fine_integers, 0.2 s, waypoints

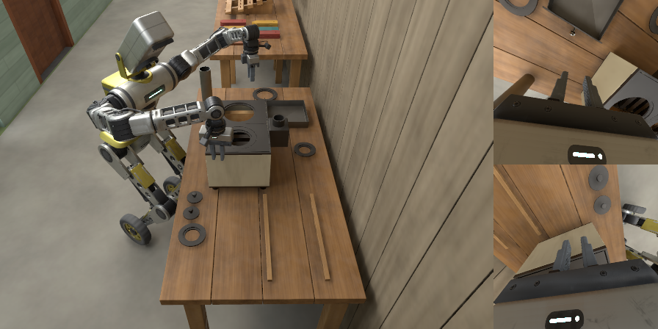R 517 -114 229, -1 1 -100, -91 -41 0, 21. L 331 398 256, 1 -1 -100, 74 -68 1, 30. Base. Camera 1127 -850 1065, -40 61 -68, 84 55 -1
51720,-11448,22895,-26348,17028,231,2060,33060,39835,25640,28690,12614,40,2961,0,0,0

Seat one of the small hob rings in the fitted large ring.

52097,-16502,18873,-25878,17800,102,2060,33052,39848,25638,28698,12619,44,2961,7,0,0
